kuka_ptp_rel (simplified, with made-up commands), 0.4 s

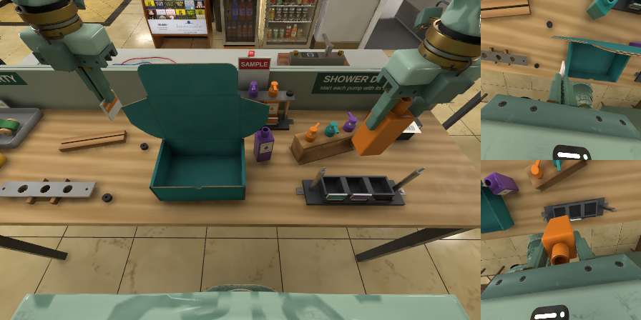R joints 105 60 -81 120 146 -127 -79, 410 -268 1093, 2 0 -100, 8 -100 0, 47. L joints 99 51 -74 102 146 -136 -83, 479 272 1097, 0 0 -100, -9 -100 0, 3. Torso joints 326. Base. Head 0 55. Camera 143 0 1351, 57 0 -82, 0 -100 0

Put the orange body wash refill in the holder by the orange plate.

R: PTP_REL {A1 -0.03, A2 -0.07, A3 -0.01, A4 -0.10, A5 -0.03, A6 -0.01, A7 -0.03}
R: GRIP(36.8)
L: PTP_REL {A1 -0.05, A2 -0.04, A3 0.02, A4 -0.12, A5 -0.04, A6 -0.01, A7 -0.08}
L: GRIP(0.0)
SET_base({forward -16.8, left -98.6, turn_left -0.17})
